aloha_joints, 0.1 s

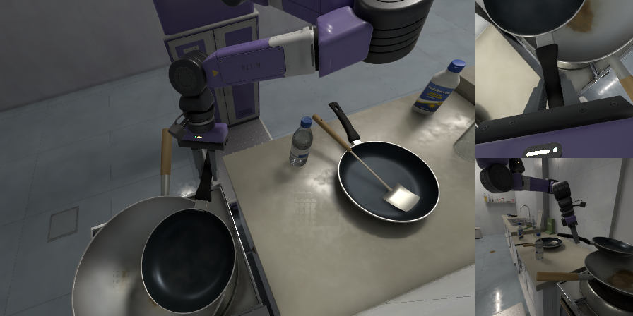R joints -23 93 104 139 119 80 90, 642 -236 1003, 31 -15 -94, -51 -86 -3, 26. Torso joints 489. Camera 972 -221 1525, -55 11 -83, 33 94 -9
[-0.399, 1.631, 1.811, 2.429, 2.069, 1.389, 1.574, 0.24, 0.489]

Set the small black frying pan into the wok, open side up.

[-0.339, 1.587, 1.849, 2.357, 2.094, 1.342, 1.684, 0.00, 0.488]
